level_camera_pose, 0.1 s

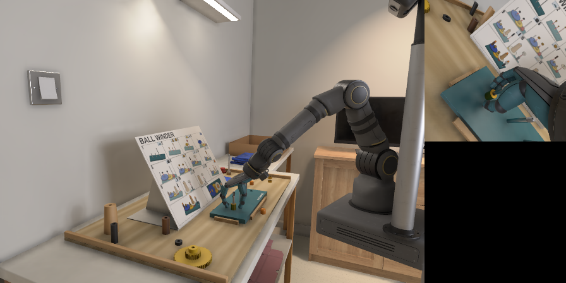R 74 347 878, -2 100 -1, -97 -2 25, 31, tips 13 18 104, 20 61 105, 5 61 105. Base. Camera 391, 0 15 99, 100 -1 0
R519587469498600499403498525031t500500500i500500500m500500500 B500500500

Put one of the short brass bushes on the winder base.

R519583470498600499403498525031m500501500
